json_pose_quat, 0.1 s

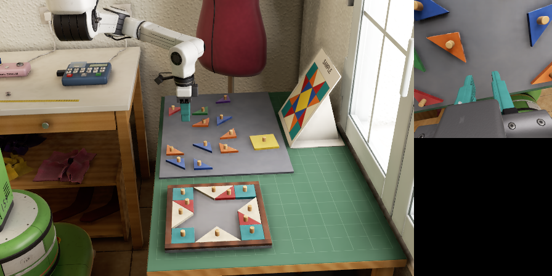R 633 128 808, 0 0 -100, -7 -100 0, 30. Base. Camera 653 -1467 1652, 3 86 -51, 100 -5 -3
{"arm": {"position": [0.633, 0.128, 0.808], "rotation": [0.001, -0.999, 0.033, 0.001], "gripper": 0.030}, "base": [0.000, 0.000, 0.000]}

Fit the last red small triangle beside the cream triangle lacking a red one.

{"arm": {"position": [0.618, 0.180, 0.808], "rotation": [0.001, -1.000, 0.025, 0.000]}}
